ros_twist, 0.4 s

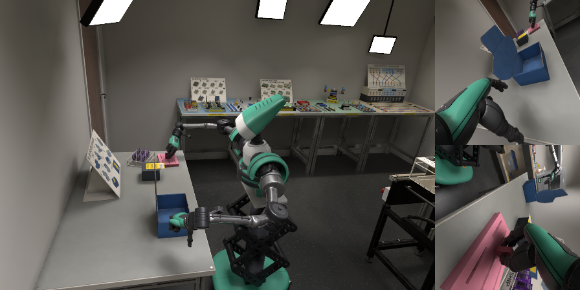R 496 -533 900, 55 6 -83, -11 99 0, 13, tips 15 32 125, 24 60 126, 6 61 126, -10 40 66, -22 39 59. L 491 458 1023, 9 -18 -98, -48 85 -20, 96, tips 15 12 123, 23 -106 124, 6 -106 125, -10 -40 66, -21 -39 60. Base. Camera 590 1448 1845, -20 -90 -40, -98 19 7

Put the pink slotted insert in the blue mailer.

right_twist: {linear: {x: 0.000, y: 0.000, z: 0.000}, angular: {x: 0.00, y: 0.00, z: 0.00}}
right_gripper: {position: 0.000}
right_thumb: {thumb_x: 0.004, thumb_y: 0.038, thumb_z: -0.014}
right_index: {index_x: -0.002, index_y: -0.021, index_z: -0.008}
right_middle: {middle_x: -0.001, middle_y: -0.016, middle_z: -0.008}
right_ring: {ring_x: 0.000, ring_y: 0.000, ring_z: -0.005}
right_little: {little_x: 0.000, little_y: 0.000, little_z: -0.005}
left_twist: {linear: {x: 0.000, y: 0.000, z: 0.000}, angular: {x: 0.00, y: 0.00, z: 0.00}}
left_gripper: {position: 0.096}
left_thumb: {thumb_x: 0.000, thumb_y: 0.000, thumb_z: 0.000}
left_index: {index_x: 0.000, index_y: 0.000, index_z: 0.000}
left_middle: {middle_x: 0.000, middle_y: 0.000, middle_z: 0.000}
left_ring: {ring_x: 0.000, ring_y: 0.000, ring_z: 0.000}
left_little: {little_x: 0.000, little_y: 0.000, little_z: 0.000}
cmd_vel: {linear: {x: 0.000, y: 0.000}, angular: {z: 0.000}}
